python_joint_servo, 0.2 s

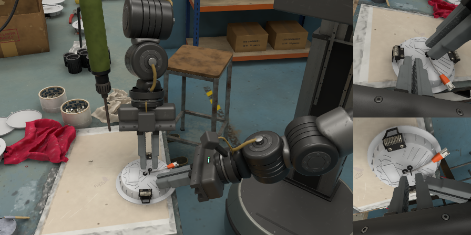R joints 93 21 -120 74 -41 4 108, 680 -164 839, 29 24 -93, -64 77 0, 12. L joints 71 3 -115 56 7 3 86, 690 -117 823, 45 -79 -41, -87 -50 -1, 4. Torso joints 712. Camera 1069 211 1327, -65 -50 -57, -61 79 0
right.servo_j([1.626, 0.362, -2.099, 1.290, -0.719, 0.073, 1.891])
right.gripper.move(0.012)
left.servo_j([1.244, 0.060, -2.007, 0.975, 0.126, 0.052, 1.508])
left.gripper.move(0.004)
torso.move(0.712)

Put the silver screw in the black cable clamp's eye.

right.servo_j([1.634, 0.475, -2.032, 1.441, -0.753, -0.077, 2.090])
right.gripper.move(0.016)
left.servo_j([1.242, 0.052, -2.010, 0.962, 0.114, 0.057, 1.511])
left.gripper.move(0.007)
